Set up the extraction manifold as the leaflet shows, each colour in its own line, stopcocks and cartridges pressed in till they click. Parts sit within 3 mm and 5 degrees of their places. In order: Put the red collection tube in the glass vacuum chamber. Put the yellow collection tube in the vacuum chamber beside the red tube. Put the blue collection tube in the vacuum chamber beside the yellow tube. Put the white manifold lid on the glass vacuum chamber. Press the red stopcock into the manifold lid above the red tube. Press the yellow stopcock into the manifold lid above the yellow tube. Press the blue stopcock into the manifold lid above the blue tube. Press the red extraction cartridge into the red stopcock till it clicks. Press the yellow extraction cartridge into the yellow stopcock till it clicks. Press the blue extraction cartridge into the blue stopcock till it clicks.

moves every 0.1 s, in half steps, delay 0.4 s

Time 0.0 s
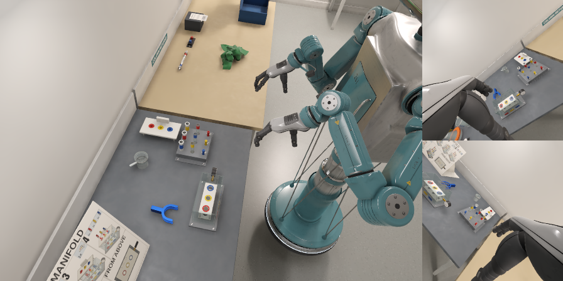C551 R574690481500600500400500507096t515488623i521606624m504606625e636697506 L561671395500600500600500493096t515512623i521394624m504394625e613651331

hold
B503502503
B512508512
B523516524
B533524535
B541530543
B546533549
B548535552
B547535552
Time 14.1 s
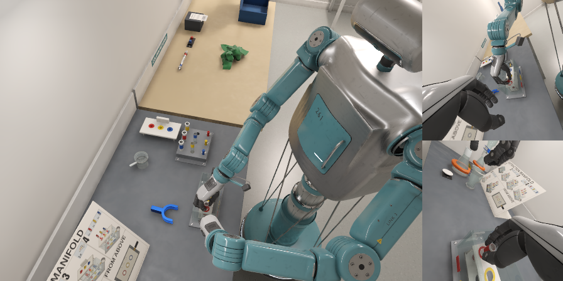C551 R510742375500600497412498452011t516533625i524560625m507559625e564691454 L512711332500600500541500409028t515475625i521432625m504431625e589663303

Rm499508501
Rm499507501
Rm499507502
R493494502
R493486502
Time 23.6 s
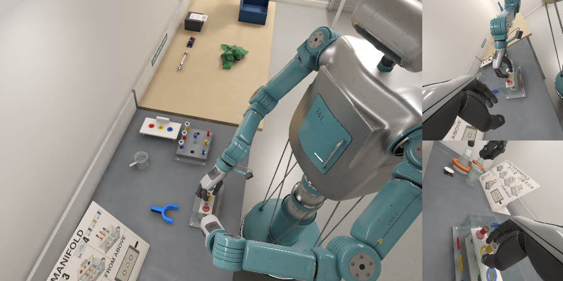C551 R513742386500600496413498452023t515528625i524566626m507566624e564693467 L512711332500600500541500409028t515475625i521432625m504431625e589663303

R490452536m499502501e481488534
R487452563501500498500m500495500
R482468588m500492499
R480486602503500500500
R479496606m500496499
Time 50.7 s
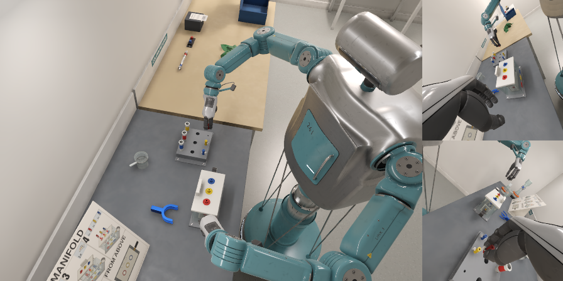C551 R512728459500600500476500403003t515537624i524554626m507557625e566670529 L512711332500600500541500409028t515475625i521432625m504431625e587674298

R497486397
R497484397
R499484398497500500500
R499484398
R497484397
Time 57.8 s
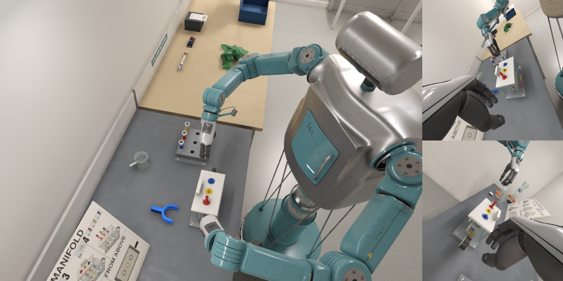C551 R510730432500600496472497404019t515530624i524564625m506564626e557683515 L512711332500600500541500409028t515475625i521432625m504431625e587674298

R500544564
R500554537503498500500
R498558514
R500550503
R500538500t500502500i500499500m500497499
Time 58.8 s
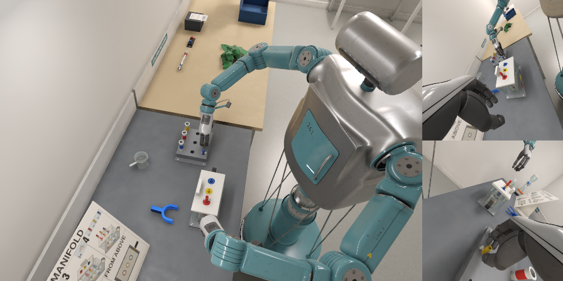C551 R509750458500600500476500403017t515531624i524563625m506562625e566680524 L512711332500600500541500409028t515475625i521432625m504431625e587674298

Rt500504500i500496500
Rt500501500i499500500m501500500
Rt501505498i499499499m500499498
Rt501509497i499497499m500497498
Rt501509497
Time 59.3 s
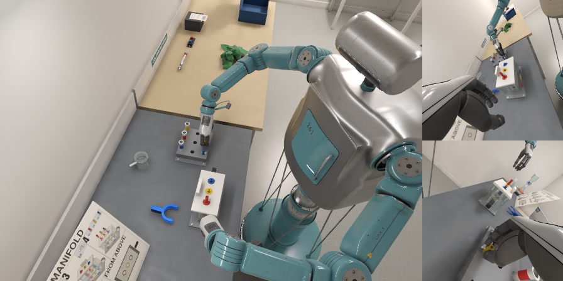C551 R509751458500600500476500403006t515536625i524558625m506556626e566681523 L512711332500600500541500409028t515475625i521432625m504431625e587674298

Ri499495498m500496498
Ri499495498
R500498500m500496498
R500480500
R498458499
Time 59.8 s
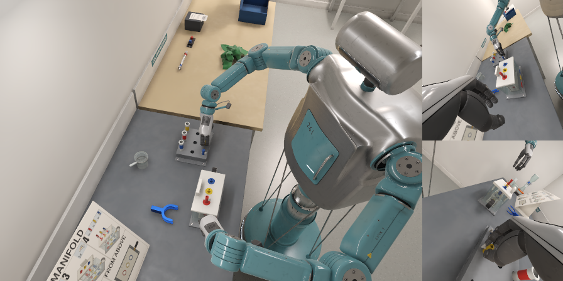C551 R509751458500600500476500403004t515538624i524558626m506556625e566681523 L512711332500600500541500409028t515475625i521432625m504431625e587674298

R499430492
R500410479
R503420447497500500500
R504442416
R504462398497502500500
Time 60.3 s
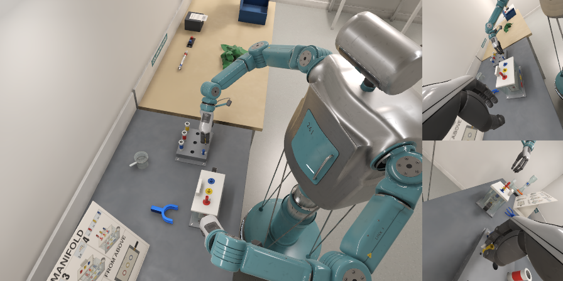C551 R509742457500600500476500403004t515538624i524557625m507555625e565677525 L512711332500600500541500409028t515475625i521432625m504431625e587674298

R502470391497502500500
R504474389496502499500
R504474392
R504474392497500500500
R502474391496500502500
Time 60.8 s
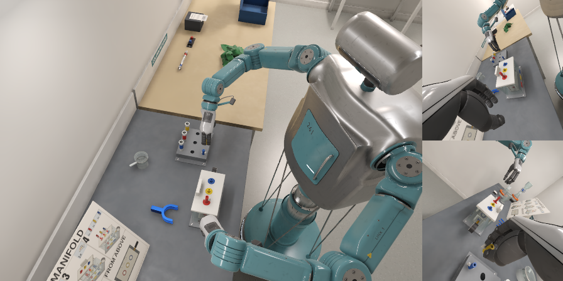C551 R510727435500600498475498403004t515538624i524557625m507555625e557681517 L512711332500600500541500409028t515475625i521432625m504431625e587674298

R505474390496502502500
R505478393496502499500
R504486398
R504498410496500502500
R503518442
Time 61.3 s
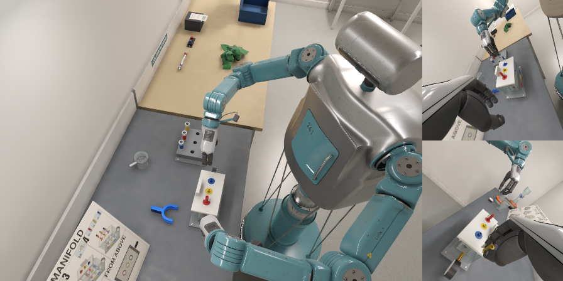C551 R511721409500600496474496403004t515538624i524557625m507555625e548688499 L512711332500600500541500409028t515475625i521432625m504431625e587674298

R501532474
R500526494
R498510499
hold
hold
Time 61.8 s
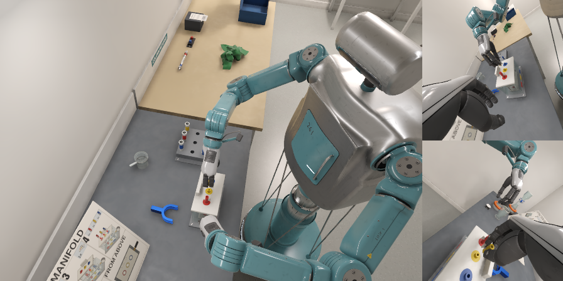C551 R512721387500600493474493404004t515538624i524557625m507555625e542691479 L512711332500600500541500409028t515475625i521432625m504431625e587674298

R500502500500492500500
R499504502500484500500
R499504502500480500500
R499504502500480500500
R500506500500486500500
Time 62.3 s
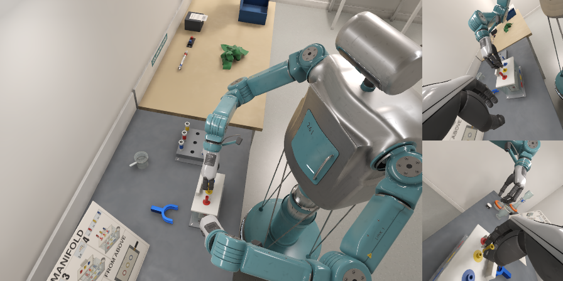C551 R512723386499600493475493404004t515538624i524557625m507555625e543692478 L512711332500600500541500409028t515475625i521432625m504431625e587674298

R500510500
R500514500
R502514501
R502514501
R500514503
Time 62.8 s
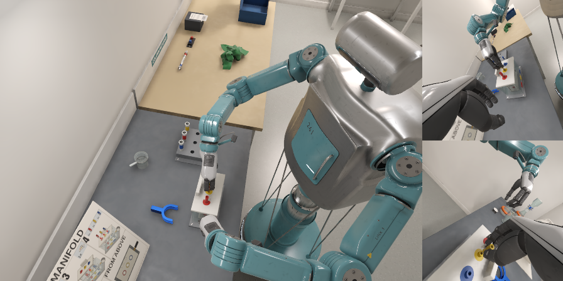C551 R511725386500600493489493401004t515538624i524557625m507555625e542691477 L512711332500600500541500409028t515475625i521432625m504431625e587674298

R502514501
R500516503
R500516503
R500516503
hold
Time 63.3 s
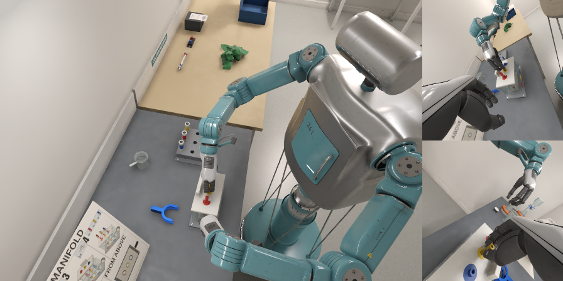C551 R512728386500600492489492401003t515538624i524557625m507555624e543692478 L512711332500600500541500409028t515475625i521432625m504431625e587674298

Rt500508497i499496499m499498500
Rt500510497m499497500
R502518504t500514495i499493498m499495498
R502522504m500494498
R500526506t501514495
R500528506
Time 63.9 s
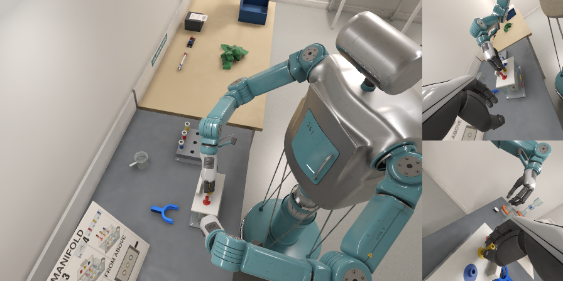C551 R512728386500600492489492401004t515538624i524557625m506555624e543692478 L512711332500600500541500409028t515475625i521432625m504431625e587674298

hold
hold
R503526505
hold
R502524504t501511497i498495499m500495498
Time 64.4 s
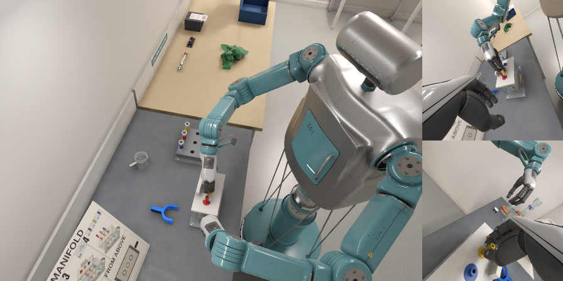C551 R511729386500600491489491401003t515538624i525557625m506555625e543692478 L512711332500600500541500409028t515475625i521432625m504431625e587674298

R500514503t500504499i499498499m500498499
R500504500t500499500i500501500m500501500
R500502500t500499500m500501500
Rt500498500i500502500m500502500
Rt500498500i500503500m500503500
R500500500t500495500i500505500m500507500
R500492500i500505500m500507500e492492503
R500482500t500496500i500503500m500505501
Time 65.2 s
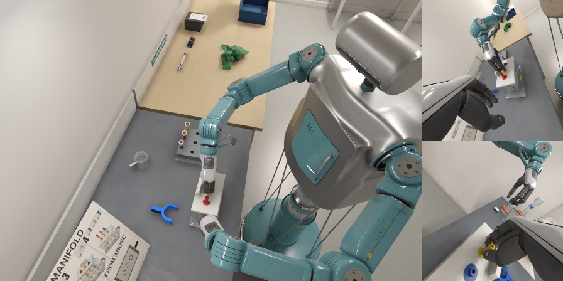C551 R511728386500600493489493401007t515536624i525559625m507557625e543692477 L512711332500600500541500409028t515475625i521432625m504431625e587674298

R499470502i499501500
R499462507
R497464537503502500500
R493476569503506500500m500499500
R493502590503506500500
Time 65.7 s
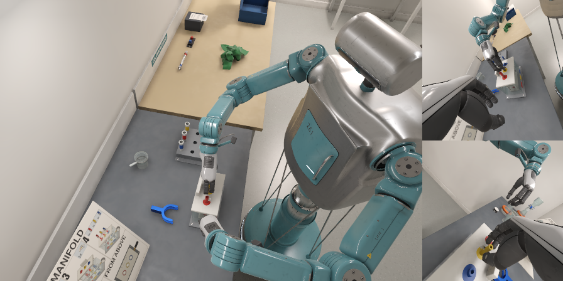C551 R512725387500600493489493401018t514531624i524564625m507564625e541690478 L512711332500600500541500409028t515475625i521432625m504431625e587674298

R493522597503506500500
R491532601503508500500
R491534601506508500500
R491534601506506500500
R490534600504506498500
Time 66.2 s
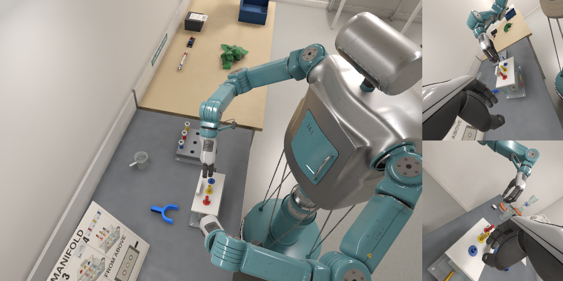C551 R510722405500600495485495401018t515531624i524564625m507564625e544688493 L512711332500600500541500409028t515475625i521432625m504431625e587674298

R491534598503506500500
R492536594503506500500
R494544577503506500500
R494552553503504500500
R496558526
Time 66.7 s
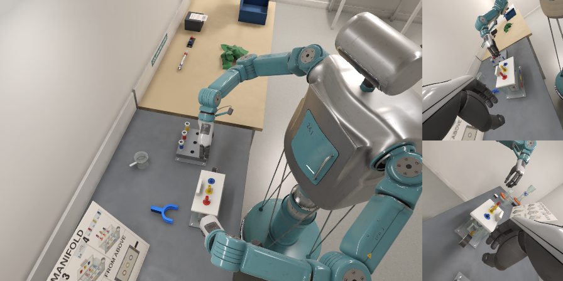C551 R508731432500600498479498402018t515530624i524564625m507564625e555684513 L512711332500600500541500409028t515475625i521432625m504431625e587674298

R499560510
R502552501
R500536500t501502500i500498500m500497500
R500524500t501504500i500496500m500495500
R501512498i500496500m500495500
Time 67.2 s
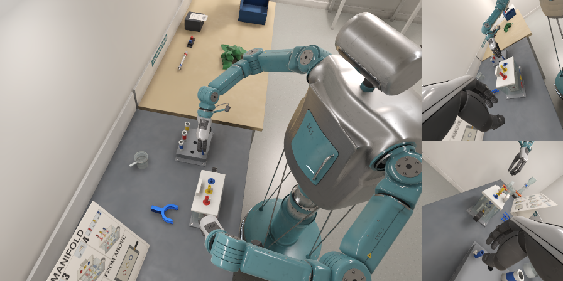C551 R507745445500600500476500403018t515530624i524564625m507564625e560685517 L512711332500600500541500409028t515475625i521432625m504431625e587674298

R501504498t500503500i500496500m500494500
Rt500503500i500496500m500494500
Rt500503500i500496500m500494499
Rt500499500i500495500m500499499
Ri500495500
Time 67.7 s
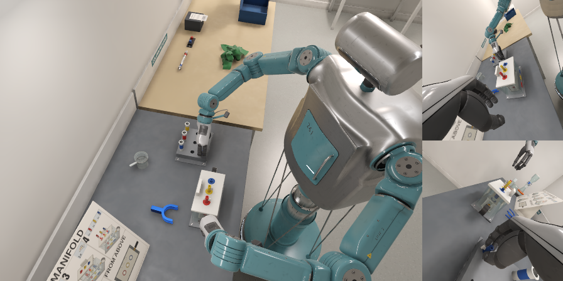C551 R507751444500600500476500403010t515534624i524560625m507558626e561687516 L512711332500600500541500409028t515475625i521432625m504431625e587674298

Rt500502500i500499500m500498500
Rt500507498i499499499m499496499
R499502502i499500499
Rt500507498i499498499
hold
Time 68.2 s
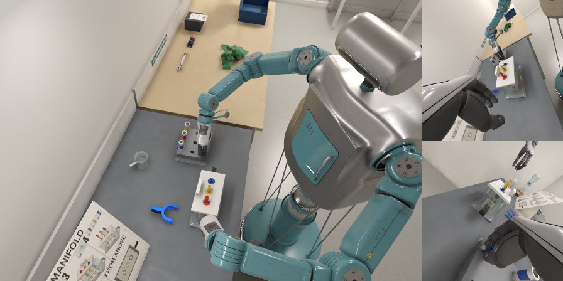C551 R507751444500600500476500403007t515533624i524555626m507555625e561687516 L512711332500600500541500409028t515475625i521432625m504431625e587674298

R500498500
R500484500
R500466500
R501442496
R502422486
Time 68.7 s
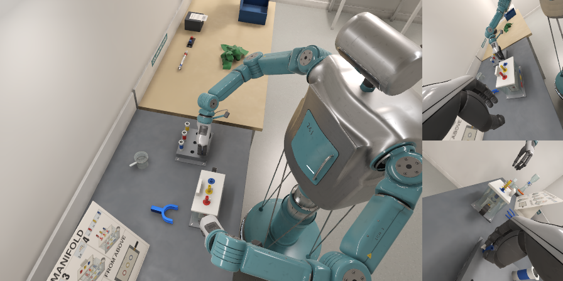C551 R507751444500600500476500403004t515536624i524557626m506554625e561687516 L512711332500600500541500409028t515475625i521432625m504431625e587674298

R505420464498502499500
R509432441497502500500
R512448423497500500500
R515460412496500499500
R516464408494500500500
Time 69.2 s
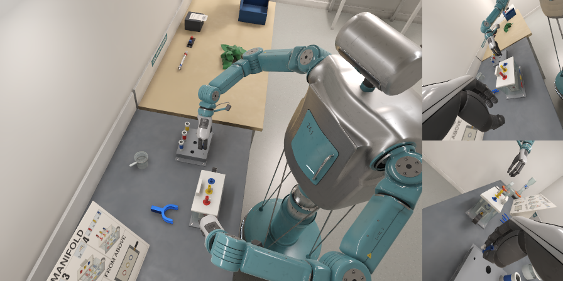C551 R507737442500600500476500403004t515536624i524557626m506554625e559683518 L512711332500600500541500409028t515475625i521432625m504431625e587674298

R516466408494502500500
R514466408
R514468411497500500500
R514482417496500502500
R512498428494502500500
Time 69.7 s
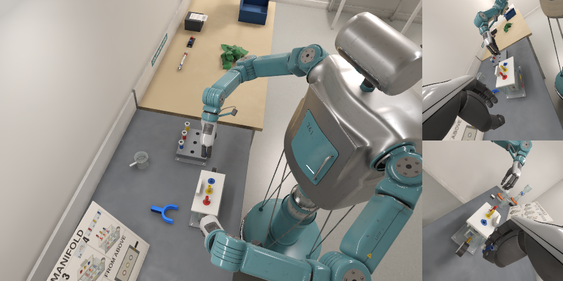C551 R511724420500600497475497403004t515536624i524557626m506554625e552685508 L512711332500600500541500409028t515475625i521432625m504431625e587674298

R508516454
R503528481
R501522496
R500508500
hold
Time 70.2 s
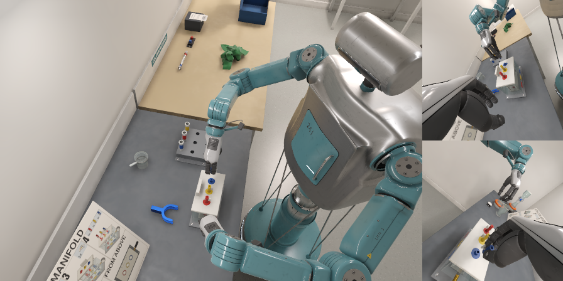C551 R514719399500600493473493404004t515536624i524557626m506554625e545690491 L512711332500600500541500409028t515475625i521432625m504431625e587674298

hold
R500502500502490501500
R500504500503482503500
R500504497502478504500t499504499i499496498m500496498
R500504497502480504500
R500506500503488503500
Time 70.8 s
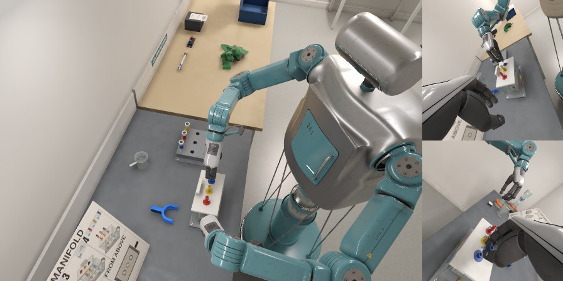C551 R514723397500600493473493404004t515536624i524557626m506554625e546692489 L512711332500600500541500409028t515475625i521432625m504431625e587674298

R500508500502494501500
R500512500
R500514500
R500514500
R502514501t500506499i500498500m500497499
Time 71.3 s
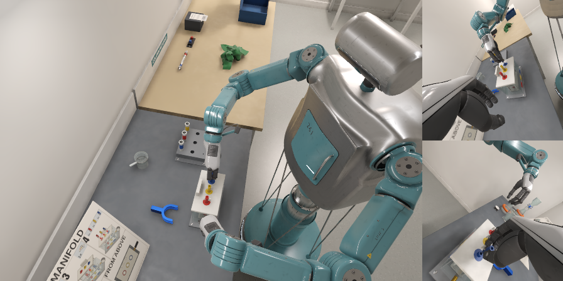C551 R514724397498600495489495401004t515535624i523556625m506553625e544690488 L512711332500600500541500409028t515475625i521432625m504431625e587674298

R502514501
R502516504t500506498
R502516504t500507498i499497499
Rt500508497i499496498m500497498
hold
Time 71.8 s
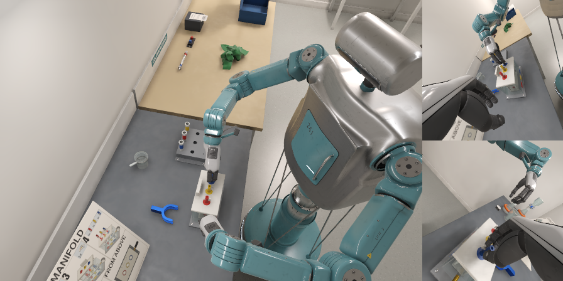C551 R514727397497600495490494401004t515535624i523556625m506553625e545691488 L512711332500600500541500409028t515475625i521432625m504431625e587674298

hold
R502516504t501510497i499495499m500496499
R502520504t501514496i499494498m500494498
R500524506i499493498
R502526507
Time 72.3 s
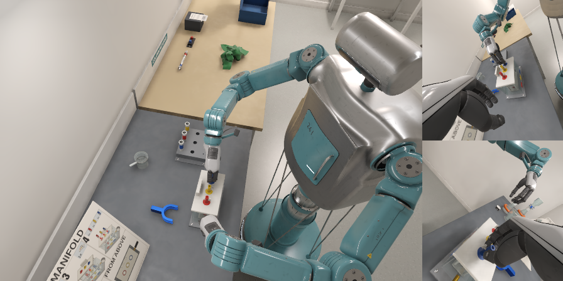C551 R514728397497600494490494401004t514536624i523556625m506553624e545692488 L512711332500600500541500409028t515475625i521432625m504431625e587674298

R502526507t502515495i499494498
hold
hold
R500514503t501507498i499497499m499497499
R500504500t500499500i500499500m500499500
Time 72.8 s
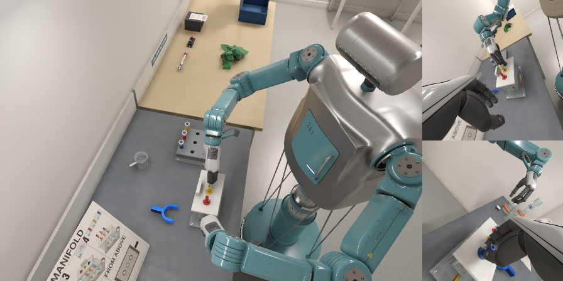C551 R514729397496600493490493401003t515536624i524555625m507553624e545692488 L512711332500600500541500409028t515475625i521432625m504431625e587674298

R500502500i500501500m500501500e494494500
Rt500499500i500502500m500502500e497494503
Rt500499500i500503500m500503500
R500502500t500498500i500503500m500503500
R500494500t500495500i500506500m500509501
R500482500t500496500
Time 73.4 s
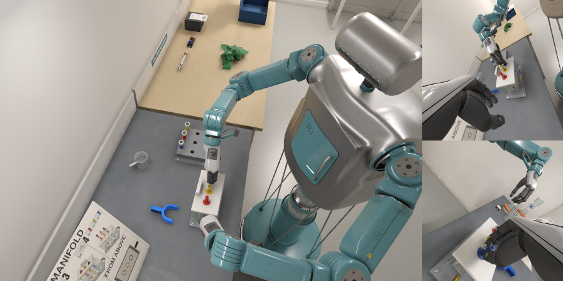C551 R514728397497600495490495401006t515534624i524556625m507554624e544691488 L512711332500600500541500409028t515475625i521432625m504431625e587674298

R500470500
R499462504i500502500
R495462524502502510500t501497500i500504500m500504500
R489470549503502521500
R486492568503502530500
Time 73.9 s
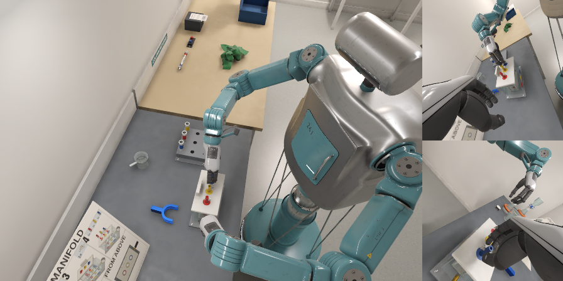C551 R514726397497600495490495401018t514530624i524563625m507563625e544690488 L512711332500600500541500409028t515475625i521432625m504431625e587674298

R484516576505502534500
R483530581507502535500t500499500
R482532582507502535500
R482530582507502535500
R483530581507502535500
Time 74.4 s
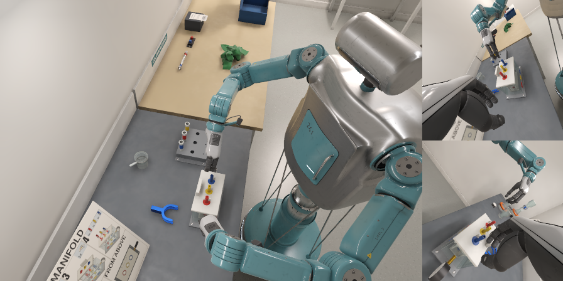C551 R511720408481598497490495401025t515527624i524567625m507567625e545687497 L512711332500600500541500409028t515475625i521432625m504431625e587674298

R481532579507502535500
R480532581507502535500
R482532582505502536500
R482532582505502536500
R480534581508502536500
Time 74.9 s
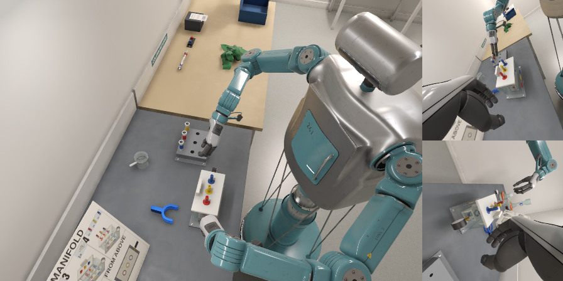C551 R504728433447585504489498401026t515526624i524567625m507567625e561682519 L512711332500600500541500409028t515475625i521432625m504431625e587674298

R477534578507502535500
R473540564506502529500
R469546550506502521500
R467546529
R464542514502500504500
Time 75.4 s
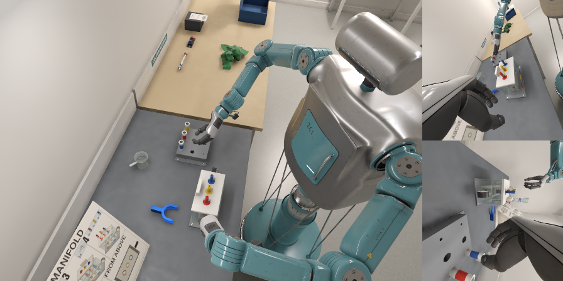C551 R499736452425565509488499401026t515526624i524567625m507568625e573680528 L512711332500600500541500409028t515475625i521432625m504431625e587674298

R466532505
R472522502t500502500i500498500m500498500
R482512500t500505500i500496500m500495500
R492506501i500496500
Rt500504500i500496500m500495500
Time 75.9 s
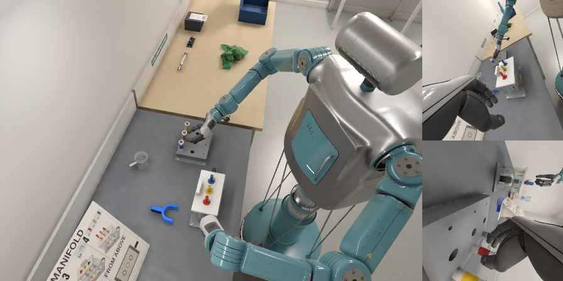C551 R490746462417555511488500401026t515526624i524567625m507568625e580688526 L512711332500600500541500409028t515475625i521432625m504431625e587674298

Rt500504500i500495500m500495500
Rt500504500m500495500
Rt500499500i500495500m500495500
Rt500502499i500499499m500499499
Rt500506498i499499499m499499499
